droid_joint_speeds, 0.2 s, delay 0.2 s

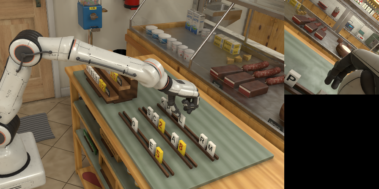R joints 23 17 89 28 36 -58, 754 -195 100, 23 -1 -97, 97 1 23, 24, tips 22 44 176, 34 89 178, 9 89 178, -14 57 94, -30 55 84. Torso joints 345. Base. Camera 86 -1033 784, 42 75 -51, 89 -45 6

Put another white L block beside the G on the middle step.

[0.00, 0.04, 0.10, 0.18, -0.12, -0.14, 0.83, 0.000, 0.000, 0.000, 0.000, -0.010, -0.003, 0.000, -0.009, 0.001, 0.000, 0.000, 0.000, 0.000, 0.000, 0.000, 0.000, 0.000, 0.000, 0.00]
